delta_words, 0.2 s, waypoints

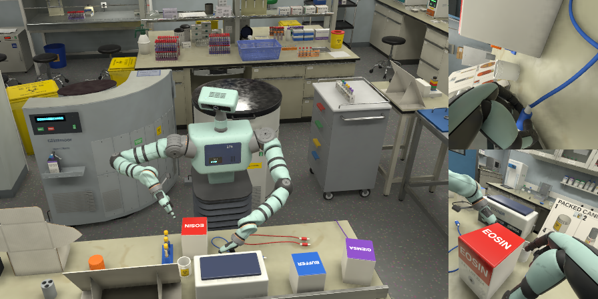R -252 1239 1565, 47 88 3, 21 -8 -97, 61, tips 13 -11 103, 13 89 104, 5 37 63. L -5 1387 1370, 2 90 -44, 100 0 4, 4, tips 16 -27 90, 15 -49 92, 5 -38 53. Base. Camera 1427, -1 50 87, 100 1 0

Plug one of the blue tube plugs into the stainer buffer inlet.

R right 0 close 1t500500500i500500500m500500500 L right 1 down 4 near 7 tipaway 0 close 4t501478487i505521483m500500500 B500500500
